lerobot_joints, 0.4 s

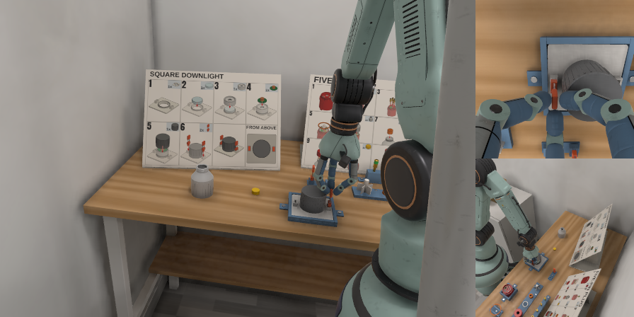R joints 44 5 144 16 25 -57, 180 -195 72, 0 0 -100, 100 -2 0, 11, tips 0 -13 147, 12 7 145, -12 7 146. Torso joints 220. Base. Camera -69 547 497, 53 -73 -43, -79 -61 5
{"j1.pos": 43.9, "j2.pos": 4.5, "j3.pos": 143.8, "j4.pos": 16.2, "j5.pos": 25.3, "j6.pos": -56.8, "grip.pos": 8, "thumb_x.pos": 0.0, "thumb_y.pos": -12.6, "thumb_z.pos": 146.6, "index_x.pos": 11.9, "index_y.pos": 7.2, "index_z.pos": 145.3, "middle_x.pos": -12.0, "middle_y.pos": 7.1, "middle_z.pos": 146.0, "t1.pos": 220.1, "forward.pos": 0.0, "left.pos": 0.0, "turn_left.pos": 0.0}

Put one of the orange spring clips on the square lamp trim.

{"j1.pos": 44.0, "j2.pos": 2.3, "j3.pos": 143.8, "j4.pos": 15.1, "j5.pos": 27.4, "j6.pos": -55.6, "grip.pos": 9, "thumb_x.pos": 0.0, "thumb_y.pos": -14.6, "thumb_z.pos": 146.6, "index_x.pos": 13.2, "index_y.pos": 8.0, "index_z.pos": 146.9, "middle_x.pos": -12.7, "middle_y.pos": 7.1, "middle_z.pos": 146.0, "t1.pos": 220.1, "forward.pos": 0.0, "left.pos": 0.0, "turn_left.pos": 0.0}
